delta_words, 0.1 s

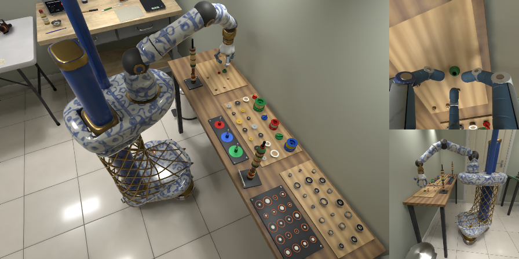R 175 922 1170, -2 100 -1, 91 1 -42, 33, tips 0 -28 133, 20 12 133, -20 11 132. Base. Camera 1760, -1 81 59, 100 1 0

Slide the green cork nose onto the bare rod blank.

R right 1 down 13 near 6 tipaway 0 close 1t500504500i501501501m499501500 B500500500
